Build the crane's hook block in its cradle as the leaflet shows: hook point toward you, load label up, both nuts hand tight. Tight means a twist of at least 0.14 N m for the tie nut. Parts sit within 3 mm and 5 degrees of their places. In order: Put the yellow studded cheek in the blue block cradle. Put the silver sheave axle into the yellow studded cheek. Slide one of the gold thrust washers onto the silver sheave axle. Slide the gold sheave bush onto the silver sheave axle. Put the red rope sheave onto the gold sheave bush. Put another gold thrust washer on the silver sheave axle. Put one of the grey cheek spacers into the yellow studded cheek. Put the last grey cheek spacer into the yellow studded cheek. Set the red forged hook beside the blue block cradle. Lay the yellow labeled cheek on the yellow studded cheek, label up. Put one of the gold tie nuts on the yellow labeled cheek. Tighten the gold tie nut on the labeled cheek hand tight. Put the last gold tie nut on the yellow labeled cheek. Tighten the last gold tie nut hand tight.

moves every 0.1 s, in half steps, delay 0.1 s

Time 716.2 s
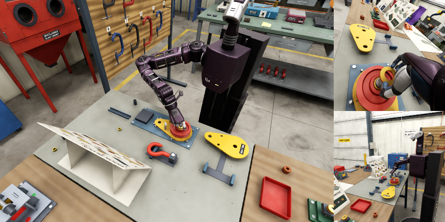C545 R523677401523597511539501408028t514512591i513567592m505537553r492536547l482535543e471631476

R506508513
R504504505
hold
hold
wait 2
R500500500496500502500
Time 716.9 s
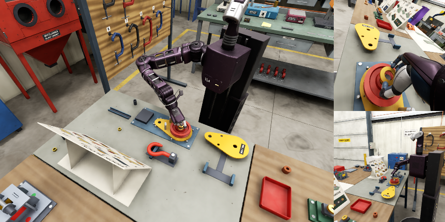C545 R524678403523597511539501408028t514512591i513567592m505537553r492536547l482535543e471632477

R497502499494498501500
R500512500
R502522499
R502520499
R502512499
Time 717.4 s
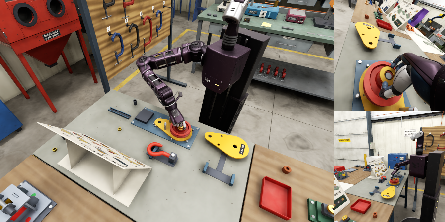C545 R523682403523597509540499408028t514512591i513567592m505537553r492536547l482535543e472634478

R502508499
R502508499
R502508499
R502506499
hold
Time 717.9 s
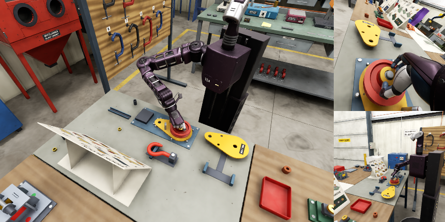C545 R523684403523597509540499408028t514512591i513567592m505537553r492536547l482535543e472635478

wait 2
R503500501t499503499i500496499
Rt501500500i500499500
Rt500498500i500502500
Rt500495502i500505502
Rt499492506i500509507m500499502r500500501l500500501
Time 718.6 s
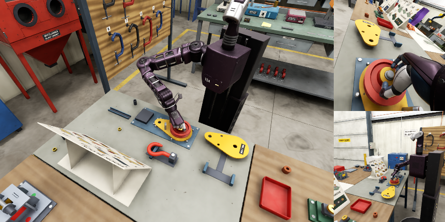C545 R523684403523597509540499408029t514511591i513568592m505537553r492536547l482535543e472635478

Ri500507506m500500505r500499504l501498502
Ri500503503m500500506r500499503l500498504
Rm500500505r500499505l500499503
Rm500500504
Rm500500503r500500504l500501503
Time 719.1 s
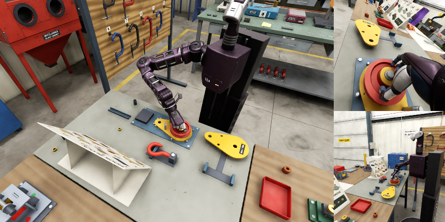C545 R523684403523597509540499408040t513503597i513576598m505537559r492534552l482533546e472635478

R502496499r500500502
R502488499m500500501l500500501
R502474499r500500501l501499502
R502458499
R502452499l500500501
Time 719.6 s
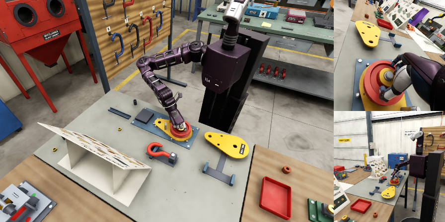C545 R523681403523597509540499408040t513503597i513576598m505537562r492534555l482533550e471632478

R503458501
R502472499
R502486499l501500500
hold
hold
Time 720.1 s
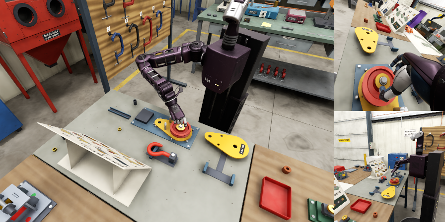C545 R523673403523597509540499408040t513503597i513576598m505537562r492534556l482533550e471629478

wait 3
R502500499
hold
hold
Rt500499501i500500501m500500501
Rt500497503i501504504m500500510
Rt500492506i504509506m499509527
Rt500489505i505511504m499533539
Rt502490502i505508501m500550530
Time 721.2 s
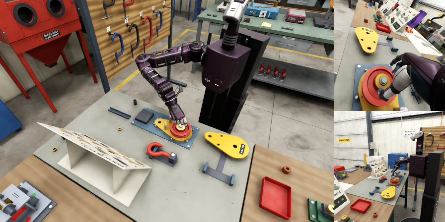C545 R523673403523597509540499408059t513495603i516586604m504547592r492534556l483533550e471629478

Rt500495500i504503500m501539514
Rt499498500m501523502
hold
hold
Rm500501499
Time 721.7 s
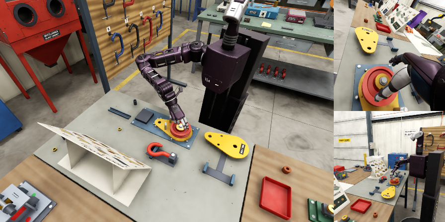C545 R523673403523597509540499408081t512490603i520589604m505589606r492534556l483533550e471629478

hold
R493494508500504500500t500511501i500484501m500488499e498490514
R474482525502508499500i500483501m500488500e495478542
R453476546503520497500t500514500i500486500m500487500e498472576
R436478561503538492500t500511500i500493500m500488500
R430486568502550490500t500512500i500494500m500488500
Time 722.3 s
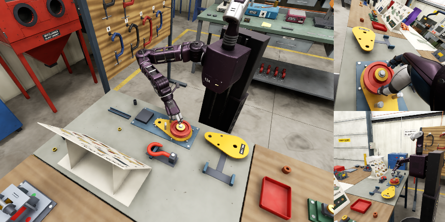C545 R514669411527596506526499403054t513505604i520571605m505573605r492534556l483533550e471625492

R434492566501554488500t500507500i500494500m500495500
R440496561501556488500t500501500i500499500
R439500559501558488500t501511499i499494500m500495499r500500499l500500499
R439500559499556489500t500502500i500499500m500497500l500499500
R437500560497556488500t501514498i499492499m500493499r500500499l500500499
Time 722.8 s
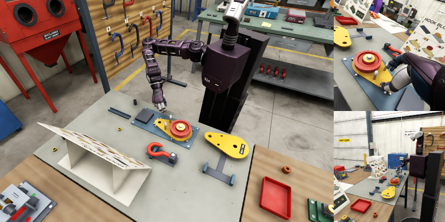C545 R497668427536593490476499403034t513517604i520563605m505564605r492534555l482533550e480619520

R440500561497556488500t500497500i500502500m500501500r500500501l500500501
R442502560495554489500m500502501r500500501
R440502561496556491500t499493501
R440502561494556492500
R441500558492556493500
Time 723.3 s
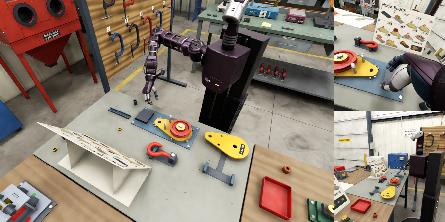C545 R481668443534588467432499427038t513514605i520565605m505565606r492534556l482533550e493610537

R441500558492556493500e547480540
R442502560490556493500e547492535
R443502557490556493500e544500533
R442508560489556496500e542512529
R438514562489556496500
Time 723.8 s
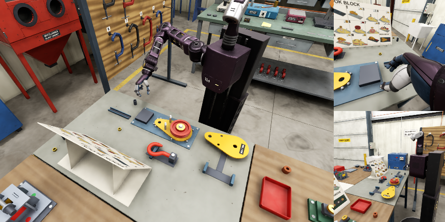C545 R465669458518583446405500468039t512514605i520565605m505565606r492534556l482533550e505609546

R441522558490550498500
R447530551493540499500
R460532538496526500500
R474526525
R486516513500504500500
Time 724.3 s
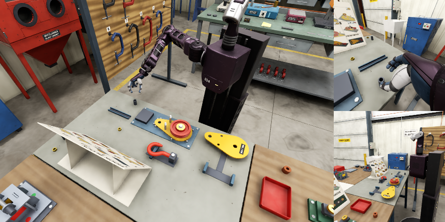C545 R453675470501579438400500498039t512514605i520565605m505565606r492534556l482533550e509614549

R495508503
hold
hold
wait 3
R498500496
hold
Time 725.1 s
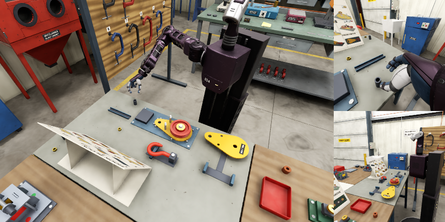C545 R452676470501579439400500498039t512514605i520565605m505565606r492534556l482533550e509614548

hold
hold
R501514488
R499528478
R496536473
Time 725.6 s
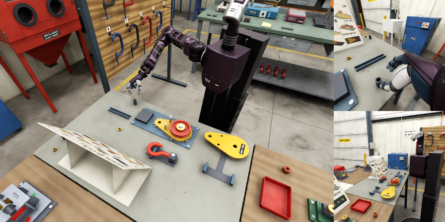C545 R452679468501579438400500498039t512514605i520565605m505565606r492534556l482533550e507616547

R496536473
R499536474e467510476
R501532478e467502476
R501524484e473498480
R502516490e483498486
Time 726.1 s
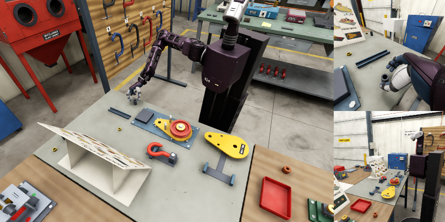C545 R451688463501579438400500498039t512514605i520565605m505565606r492534556l482533550e499618541

R502508495
R501502497
hold
hold
Rt500507500i500495501m500494500
hold
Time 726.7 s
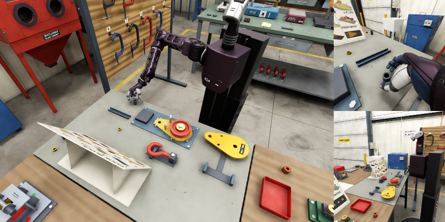C545 R451689462501579438400500498036t512515605i520564605m505564606r492534556l482533550e497618540

Rt500506500i500495500m500494500
Rt500505500i500493500m500494500
Rt500505500i500493500m500494500
Rt500505500i500493500m500494500
Rt500505500i500493500m500494500
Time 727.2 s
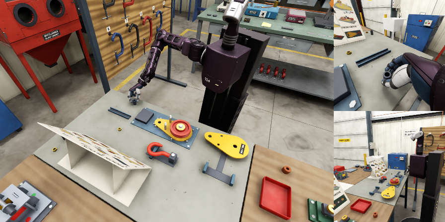C545 R451689462501579439400500498018t513524605i520554606m505554606r492534556l482533550e497618540

Rt500500499i500493499m500499499
Rt500502499i500496499m500498499
Rt501509498m500496498r500500499l500500499
Rt501515496i499496498m500494498r500500497l500500498
hold
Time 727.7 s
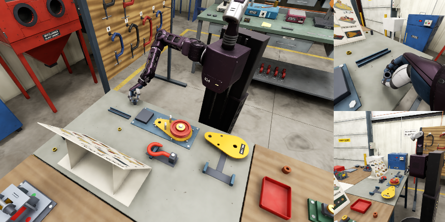C545 R451689462501579439400500498014t513525605i520550606m505552605r492534555l482533549e497618540

Rt501512497i499495498m500494498r500500497l501500498
R501494497l501500498
R501486497m500493497r500500498
R502470499r500500498l500500498e509488509
R502458499
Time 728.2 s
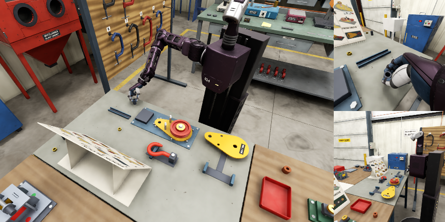C545 R451686462501579439400500498013t513526605i520550605m505552605r492534551l483533546e498617541

R504460498r500500498l500500498
R501468497t501513496i499494498r500500498
R499482498t501515495i499493498m500492497r500500498l500501498
Rt501516495m499491497r500501498
R501498497
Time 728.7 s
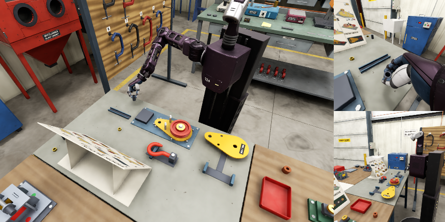C545 R451679462501579439400500498013t513526604i520550605m505552606r492534548l482534544e501615543

Rl500501499
Rm500491496r499501499
hold
R501494497
R506470493500494500500
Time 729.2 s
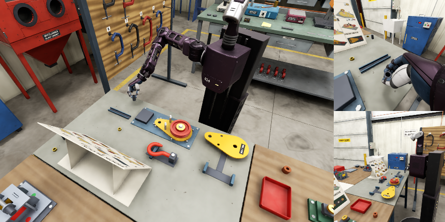C545 R451679462501579438400500498012t513526604i520550605m505552606r491535547l482535543e501615543

R512446488500486500500
R526440470503472501500
R539448451503460501500
R546466441503454501500
R547482439501452502500
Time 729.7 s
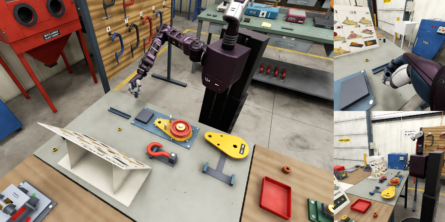C545 R458667454516580442404500472012t513526604i520550605m505552606r491535547l482535543e500610543

R549492440501452502500
R551498439503452503500
R551500439503452503500
R550500437501450502500
R550498437501452502500
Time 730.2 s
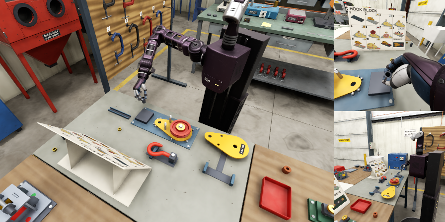C545 R472666439538581456424499434012t513526604i520550605m505552606r491535547l482535543e491612535

R551498439502452504500
R553500438502452504500
R553500438501452502500
R552498436501452502500
R552498436500452504500e459524426
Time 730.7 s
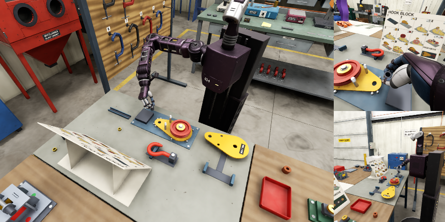C545 R485666424551583476459499409012t513526604i520550605m505552606r491535547l482535543e480620521

R554500435500452504500e461520421
R556500436500454504500e465518415
R556502436499460503500
R551504443499470503500
R538506458500482500500
